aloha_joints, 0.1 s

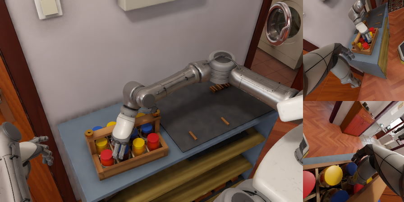R joints 92 19 -77 84 113 -53 -48, 571 209 98, 12 7 -99, -50 87 0, 56, tips 13 14 134, 25 87 135, 7 87 136, -11 46 60. L joints 101 102 -92 94 136 -71 -51, 545 518 266, 0 0 -100, -53 85 0, 77, tips 11 -4 134, 25 -97 136, 6 -98 135, -19 -156 105. Torso joints 628. Base. Camera 18 555 944, 55 -49 -68, -65 -76 2
[1.756, 1.786, -1.607, 1.633, 2.379, -1.231, -0.884, 0.75, 0.011, -0.004, 0.134, 0.025, -0.097, 0.136, 0.006, -0.098, 0.135, -0.019, -0.156, 0.105, 1.607, 0.326, -1.352, 1.458, 1.971, -0.922, -0.831, 0.54, 0.013, 0.014, 0.134, 0.025, 0.087, 0.135, 0.007, 0.087, 0.136, -0.011, 0.046, 0.060, 0.628, 0.000, 0.000, 0.000]

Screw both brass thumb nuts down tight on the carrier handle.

[1.756, 1.785, -1.607, 1.633, 2.379, -1.231, -0.884, 0.75, 0.010, -0.003, 0.134, 0.024, -0.097, 0.136, 0.006, -0.098, 0.135, -0.019, -0.156, 0.105, 1.607, 0.326, -1.352, 1.458, 1.971, -0.921, -0.831, 0.53, 0.013, 0.016, 0.134, 0.025, 0.085, 0.135, 0.007, 0.085, 0.135, -0.011, 0.045, 0.065, 0.628, 0.000, 0.000, 0.000]
